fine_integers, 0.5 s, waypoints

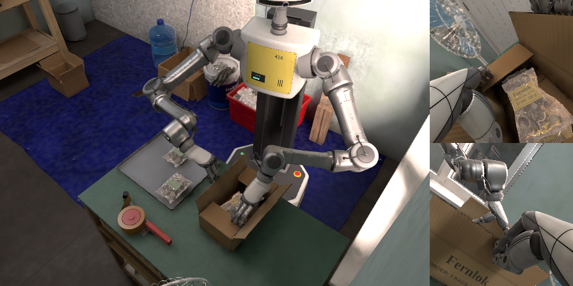R 623 -13 942, 10 41 -91, 21 88 42, 0, tips 18 44 134, 26 55 136, 6 52 134, -11 56 132. L 642 147 859, 1 0 -100, -97 22 -1, 104, tips 6 39 114, 25 -143 112, 6 -142 113, -12 -143 108. Base. Camera 1318 389 2003, -59 -34 -73, -47 88 -3
62335,-1340,94190,3442,30015,6613,0,1753,4430,13387,2557,5484,13550,612,5158,13356,-1143,5568,13158,64195,14687,85884,-19543,24512,-22,10370,570,3949,11441,2453,-14273,11176,604,-14160,11268,-1158,-14299,10807,0,0,0

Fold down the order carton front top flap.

63647,4614,93339,3433,29985,6623,30,1793,4700,13244,2416,5212,13442,625,5329,13428,-1145,5614,13116,64189,14676,85809,-19565,24554,21,10370,583,3959,11397,2444,-14269,11182,647,-13892,11462,-1153,-14315,10771,-20,11,3
